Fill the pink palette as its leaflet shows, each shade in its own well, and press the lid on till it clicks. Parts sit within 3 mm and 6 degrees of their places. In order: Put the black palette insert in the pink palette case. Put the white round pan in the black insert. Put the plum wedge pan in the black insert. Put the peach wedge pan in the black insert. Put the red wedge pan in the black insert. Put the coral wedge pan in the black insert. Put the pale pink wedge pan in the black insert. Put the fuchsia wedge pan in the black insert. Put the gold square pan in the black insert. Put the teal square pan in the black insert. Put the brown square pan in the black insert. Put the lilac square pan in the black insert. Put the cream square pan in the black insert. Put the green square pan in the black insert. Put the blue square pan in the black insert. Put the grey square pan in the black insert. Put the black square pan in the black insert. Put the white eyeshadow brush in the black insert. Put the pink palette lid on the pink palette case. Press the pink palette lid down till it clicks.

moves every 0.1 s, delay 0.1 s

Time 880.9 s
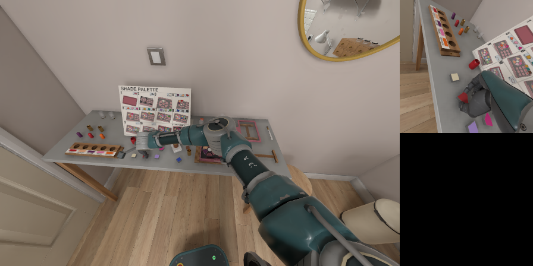C546 R428655356500600500436500577012t515527625i515564625m506544572r490540564l479539558e520577319

hold
hold
R500485499
R501469498500499500500
R508458496500495500500
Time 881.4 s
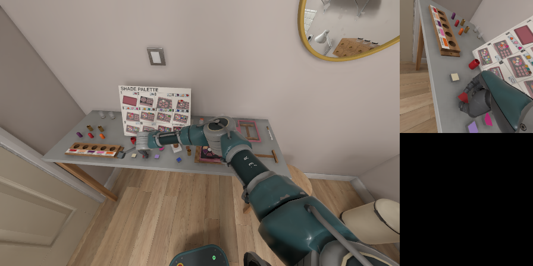C546 R428653356500600500436500577011t515527624i515564625m506544571r490540563l479539557e521576319

R518460493500489500500e528473511
R529468490500480500500
R537478487500472500500
R541487485500467500500
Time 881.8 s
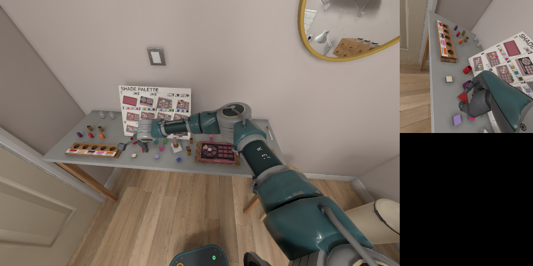C546 R434638354500600500426499567011t515527624i515564625m506544571r490540563l479539557e532566323

R540492486500465500500t501503499i500498500m500500499l500501499e544490501
R537496486500464500500e536495499
R534498487500464500500e533511496
R535499487500463500500e529526494
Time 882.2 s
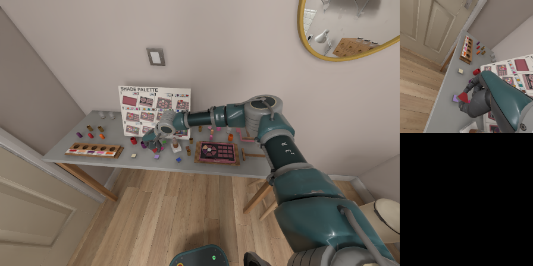C546 R450634348500600501403500526012t515528624i515565626m506544570r490540563l479540557e550561324

R538500487500461500500e525526493
R540501486500458500500e520520493
R541501485500457499500e512515495
R541502484500458499500e509510496
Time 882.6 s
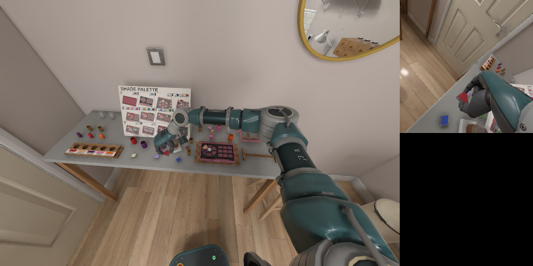C546 R465634343500600501404500472011t515528624i515565626m506544570r490540563l479540557e561569321

R542503484499460499500e508505497
R541505485499464499500e508503497
R538506487500469499500e508504497
R532508488500475500500e508503497
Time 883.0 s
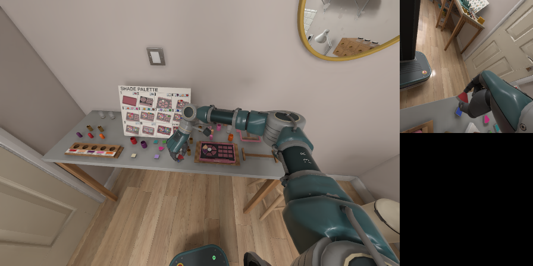C546 R482634337500600501433500426011t515528624i515565626m506544570r490540563l479540557e566571319

R525511490499482499500
R516511493499489499500
R507508497500495499500
hold
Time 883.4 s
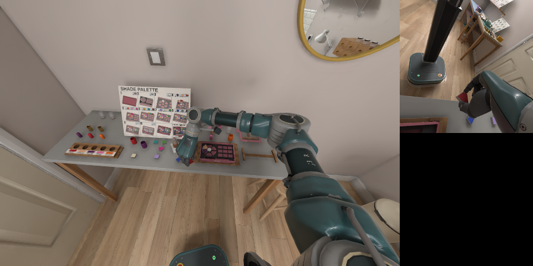C546 R493638334500600500455500410011t515528624i515565626m506544570r490540563l479540557e569573318

hold
hold
hold
hold
B504502497
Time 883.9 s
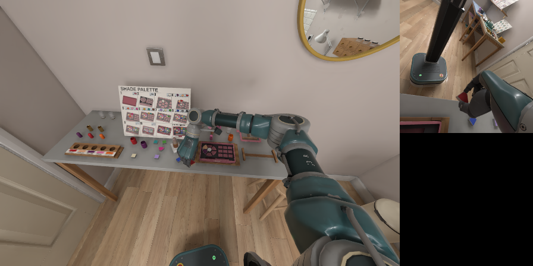C546 R493639334500600500457500410011t515528624i515565626m506544570r490540563l479540557e569573318

B511506491
B521510482
R498500500 B531515475
B539518469
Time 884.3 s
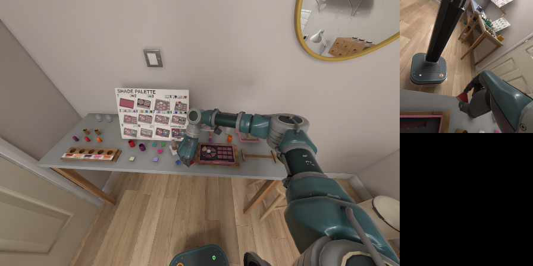C546 R493639334500600500457500410011t515528624i515565626m506544570r490540563l479540557e568573319

B546522464
B550523459
B553524457
B553524457
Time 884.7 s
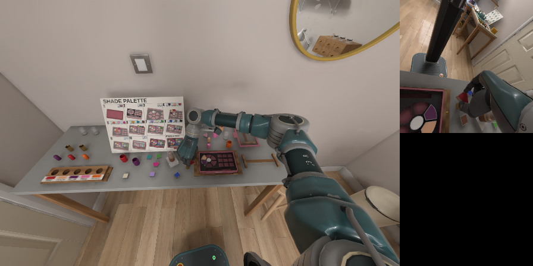C546 R493639334500600500457500410011t515528624i515565626m506544570r490540563l479540557e569573317

B551524458
B548522461
B543519465
B536516471
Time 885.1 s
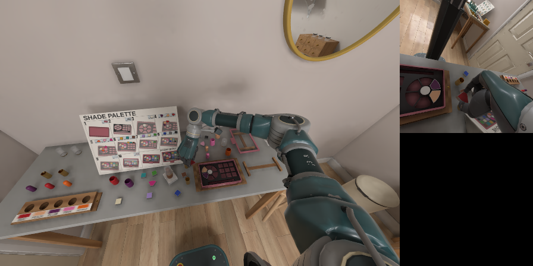C546 R494639333500600500457500410011t515528624i515565626m506544570r490540563l479540557e569573317

B527513477
B517509485
B507504493
hold
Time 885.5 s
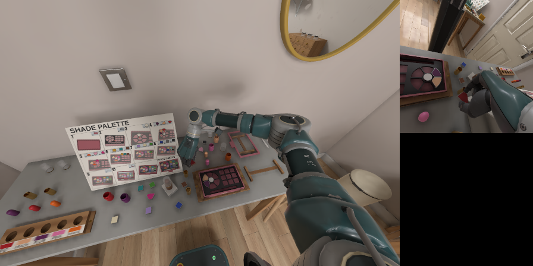C546 R494639333500600500457500410011t515528624i515565626m506544570r490540563l479540557e570573317

hold
R506493496500495500500 B501500500
R513488494500488500500
R523488490500481500500
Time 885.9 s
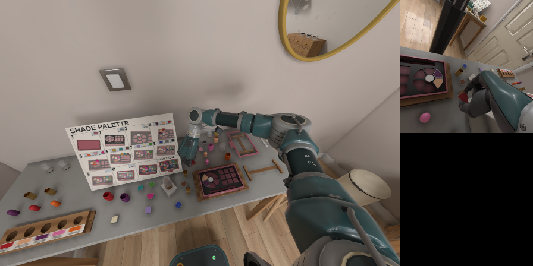C546 R495637333500600500461500408011t515528624i515565626m506544570r490540563l479540557e569573318

R531494486500475499500
R536501484500471499500e512495496
R534507484500469500500e509497497
R528515487500473500500
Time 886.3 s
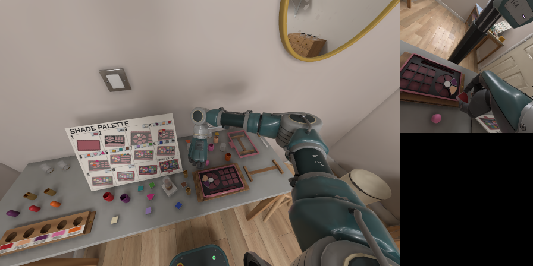C546 R508636328500600500495500400011t515528624i515565626m506544570r490540563l479540557e574570317

R520522491500479499500
R511524495500487499500
R505522497500494499500
R501513498
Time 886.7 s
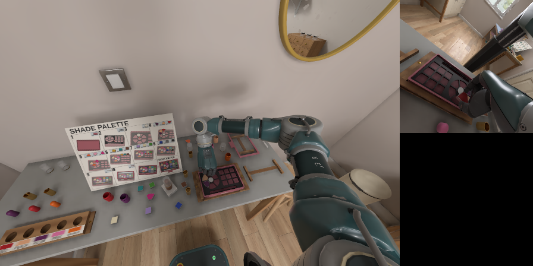C546 R515645324500600500522500402011t515528624i515565626m506544570r490540563l479540557e575573316

hold
hold
R499499499500499500500
hold
hold
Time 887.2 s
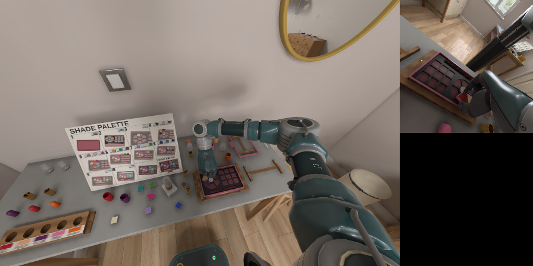C546 R515646324500600500522500403011t515528624i515565626m506544570r490540563l479540557e575574316

hold
hold
R499500498
hold
R499499498
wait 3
R499501499
R499503500
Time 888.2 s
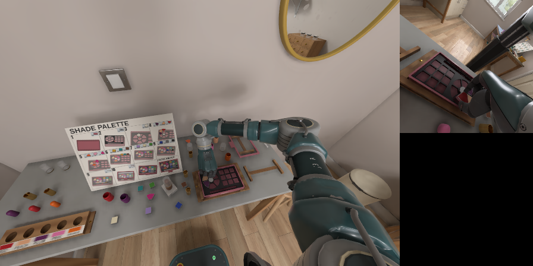C546 R515646324500600500523500403011t515528624i515565626m506544570r490540563l479540557e575574316

R499505500
R499504500
hold
hold
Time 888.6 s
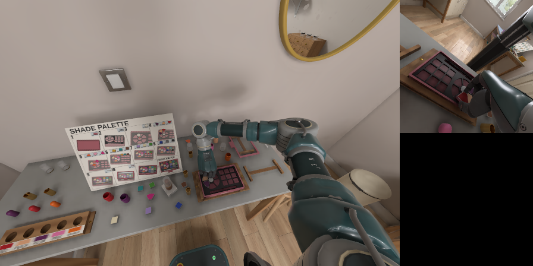C546 R515648324500600499523500403011t515528624i515565626m506544570r490540563l479540557e574575316

hold
R498500499
hold
hold
R500499499
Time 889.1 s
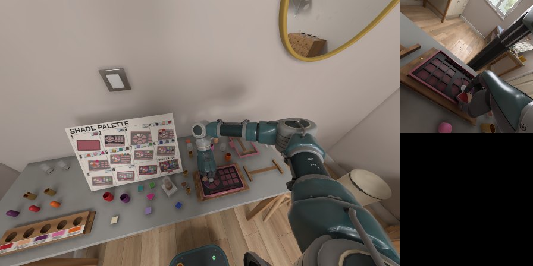C546 R515648324500600500523500403011t515528624i515565626m506544570r490540563l479540557e574575316

hold
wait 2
Rt500501500i500498500
Rt501500500i500499500
Rt500499500i500501500
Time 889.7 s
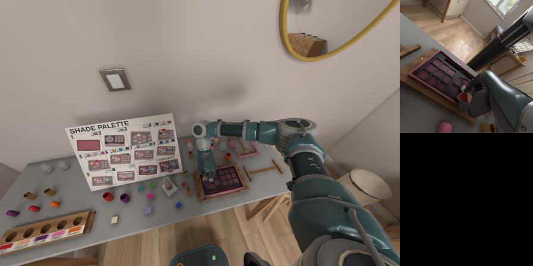C546 R515648324500600500523500403012t515527624i515565626m506544570r490540563l479540557e574575316

Rt500498500i500502500
Rt500498500i500503500
Rt500497500i500503500
Rt500499500i500504500m500500502r500500501l500500501
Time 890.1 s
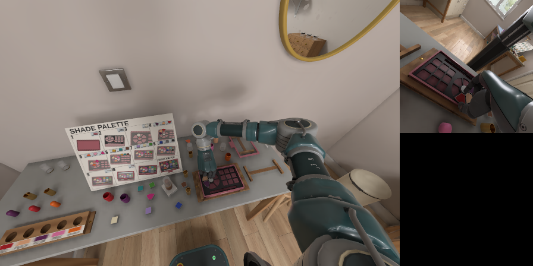C546 R515648325500600500523500403015t516525624i515567626m506544570r490540563l479540557e574575316

Ri500502499r500500502l500500502
Rm500500502
Rm500500502r500500502
R499498499m500500502l500499501
R499496499m500500502r500500501
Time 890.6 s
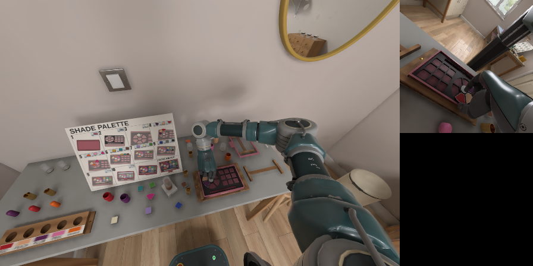C546 R515648325500600500523500403017t516524624i516569625m506544572r490540565l478540558e574575316

R499493499
R500492499
R500493499
hold
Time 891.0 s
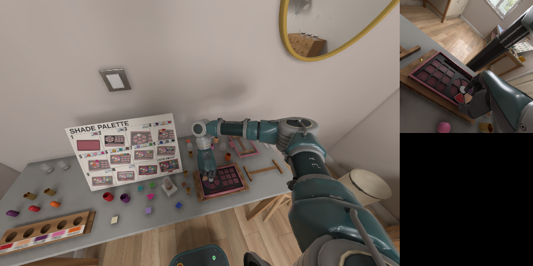C546 R515646325500600500523500403017t516524624i516570625m506544574r490540565l478539559e575574316

hold
hold
R496489504501503501500t499497500i499503500e499493502
R492480512502507502500e499488503
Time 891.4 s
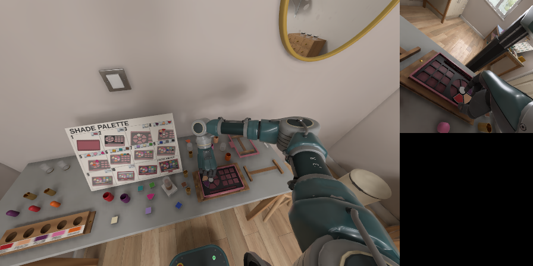C546 R515645325500600500523500403017t516524624i516570625m506544574r490540565l478539559e575574316

R486479524504513503500
R481487533505519505500
R477493541506526507500t500499500
R476497545507530509500
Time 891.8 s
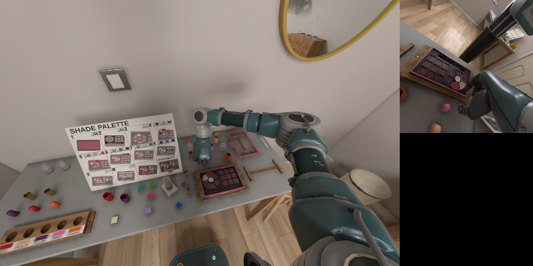C546 R507638338494600507496507400021t515522624i515573625m506544574r490540565l478539559e573571317

R476499545507532512500e499503500
R476499545506533513500
R476499546505533514500
R475500546505532515500
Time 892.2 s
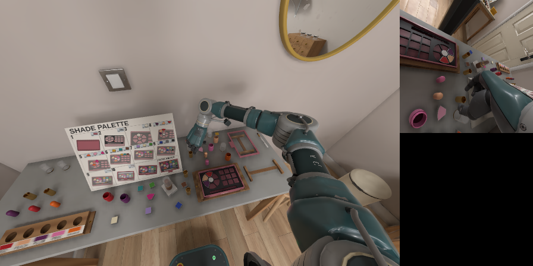C546 R497637358484597520451510413022t515521624i515573625m506544574r490540565l478539559e572573317

R476503544504529514500
R478506540503524513500e487513501
R482515532502517510500
R486522523502511507500
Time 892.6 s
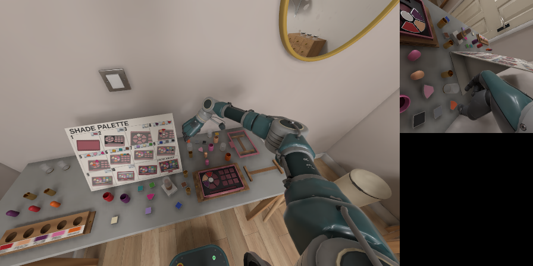C546 R489639373477593529425503433022t515521624i515573625m506544574r490540565l478539559e568577317

R492527511501506504500
R497524504
R500515499
hold
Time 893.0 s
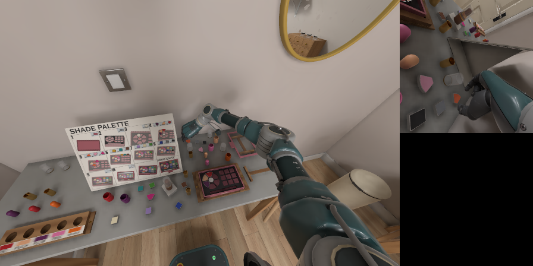C546 R487650378475591532421499439022t515521624i515573625m506544574r490540565l478539559e562584317

hold
hold
R499491500500503500500t500497500i500503500
R500484501500508500500
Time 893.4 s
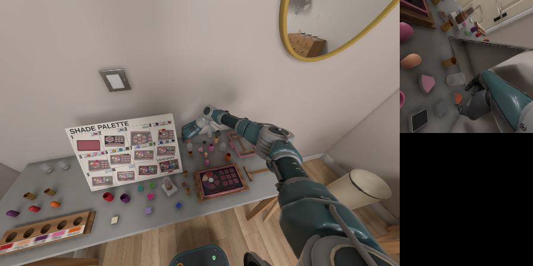C546 R487649378475591532420500440023t515521624i515573625m506544574r490540565l478539559e563584317

R500487502500519500500e518489499
R500498501500528499500e521491496
R499504501500532499500e517489498
R498505500500531500500e512484500
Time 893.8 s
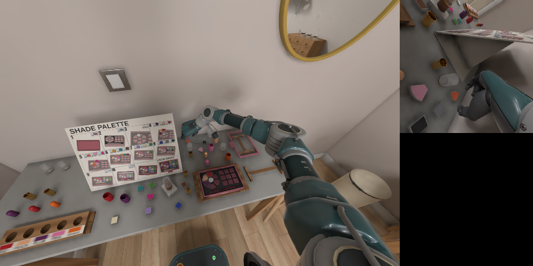C546 R487646380486591538406501465026t515519624i515575625m506544574r490540565l478539559e569581316

R497506498500529501500e505480504
R498506498500527501500e501481504
R497506497499524501500e499492502
R497503498500516501500e499502500
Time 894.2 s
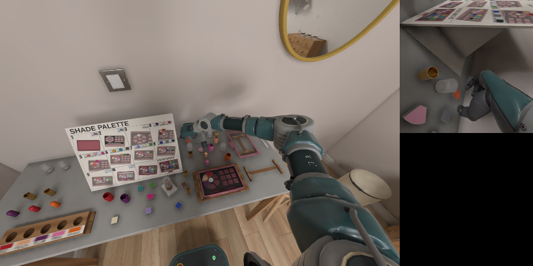C546 R488649380502591541400501504026t515518624i515576625m506544574r490540565l478539559e572573317

R498502498
R500499499500502500500
hold
R499499499
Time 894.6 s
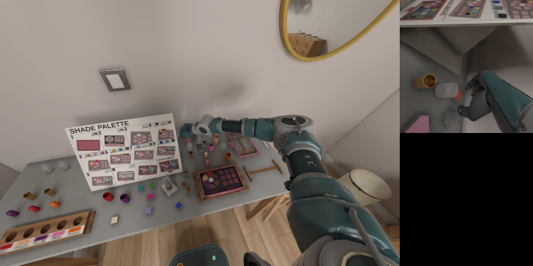C546 R487650380506591540401500514026t515518624i515576625m506544574r490540565l478539559e572573317

R498501498500499500500
R498503498500498500500
R498504498500497499500
R497504498500497499500
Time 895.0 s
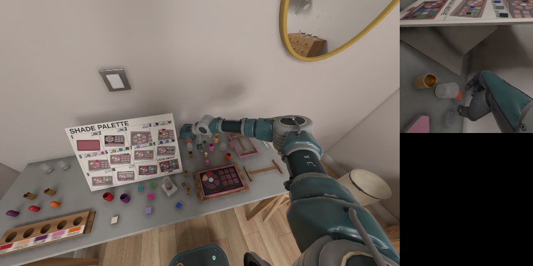C546 R487651380505591540401500513026t515518624i515576625m506544574r490540565l478539559e571574317

R497504498
R499505498
R500505498
R500505498
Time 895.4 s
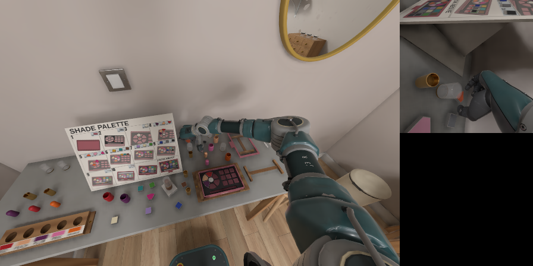C546 R487653380505592540401501511026t515518624i515576625m506544574r490540565l478539559e570574317

R499505499
R499504499
R499504498
R499504498
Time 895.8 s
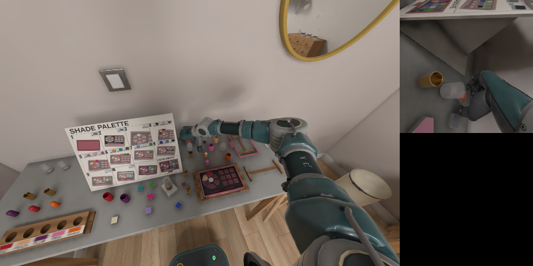C546 R487655380505592540401501510026t515518624i515576625m506544574r490540565l478539559e570576317

hold
R499499498
R500499499t501500500
hold
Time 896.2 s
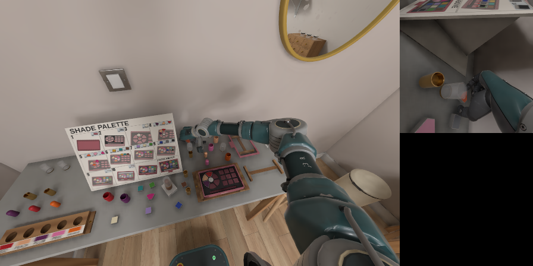C546 R486655380505592540401501510027t514518624i515576625m506544574r490540565l478539559e569576317

hold
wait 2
R498499498t500502500i500498500
Rt500505500i500496500
R497499498i500496500
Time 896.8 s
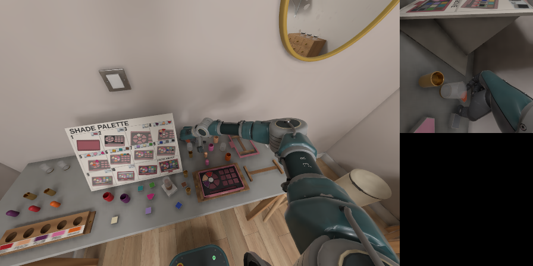C546 R486655380505592540401501511025t515519624i515575625m506544574r490540565l478539559e570576317

R497499498t500504500i500496500
Rt500503500i500496500
R498500498t500503500i500496500
Rt500503500i500496500
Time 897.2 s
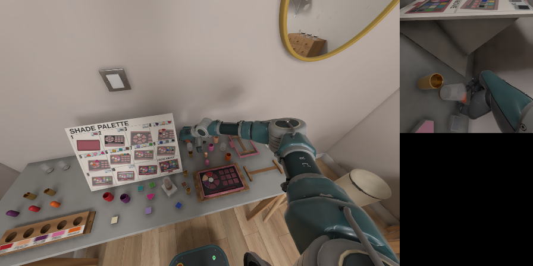C546 R486655380505592540401501511017t515524624i515570625m506544574r490540565l478539559e569576317

Rt500504500i500495500
Rt500504500
Rt500504500i500495500
Rt500504500i500495500
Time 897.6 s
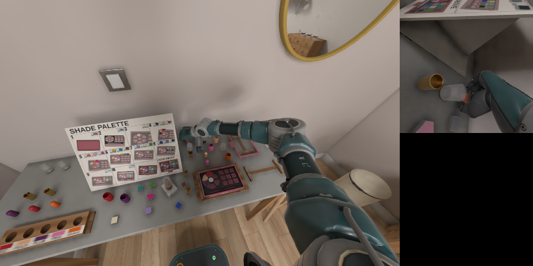C546 R486655380505592540401501511012t514527624i515565625m506544574r490540565l478539559e569576317

Rt500505500i500495500
Ri501494500
Rt501504500i501494500
Rt501504500i501494500
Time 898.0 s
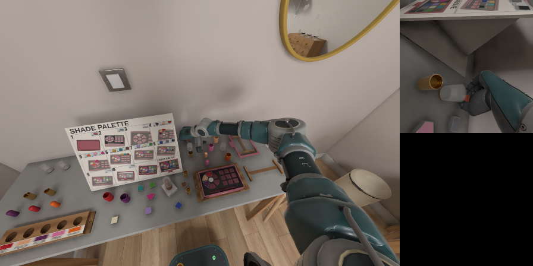C546 R485655380505592540401500510005t515532624i516561626m506544574r490540565l478539559e569576317

R500500499t501504500i501493500
Rt500504500i501493499
Rt500505500i501493499
hold
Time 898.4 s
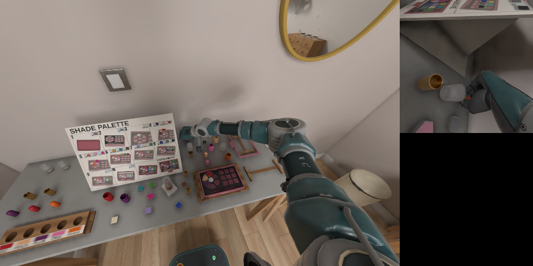C546 R486655380505592540401500510000t515536624i516554626m506544574r490540565l478539559e569576317

Rt500499500i500504500
Rt500491500i498514499
Rt500483500i498520499
Rt500481500i498529496
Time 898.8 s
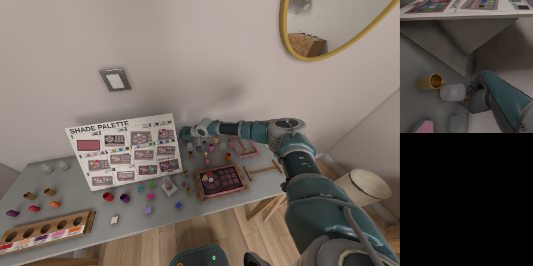C546 R486655380505592540401501511006t515531625i516561626m506544574r490540565l478539559e569576317

Rt500485500i499525497
Rt501489499i500508500
Ri500497502
Rt500496499
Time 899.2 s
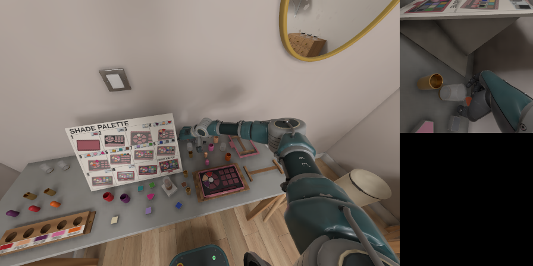C546 R486655380505592540401501511031t515517624i515582624m506544574r490540565l478539559e569576317

Rt500500501i500496501
R499495498t500502501
R499491498t500503501i500499500
R499487499t500503500
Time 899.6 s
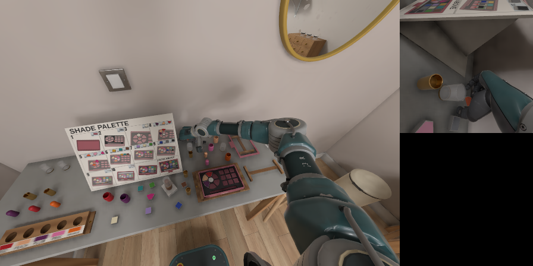C546 R486654380505592540401501511029t515516624i515576625m506544574r490540565l478539559e569576317

R499486498
R499490498
hold
hold
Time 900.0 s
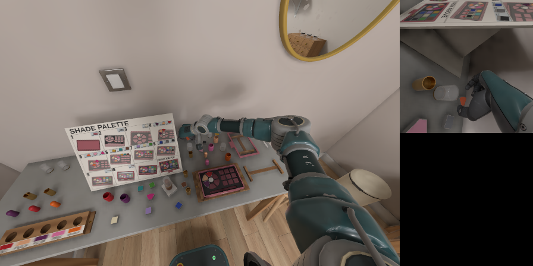C546 R486650380505592540401501511027t515518624i515576625m506544574r490540565l478539559e570574317

R500490498499504503500t500497500i500503500
R500481498496510506500t500491500i500509500
R502479497492519511500t500486500i500514500
R503484496487527515500t500483500i500517500
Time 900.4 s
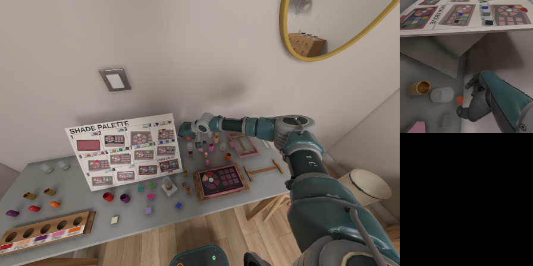C546 R486646379503593536402496520035t515513624i515582625m506544574r490540565l478539559e572573317

R505489494482533517500t500484500i500515500
R506492493478536517500t500485499i501511500
R507495493474536516500t500490499i500508499e508508494
R507498493471535514500e503505497
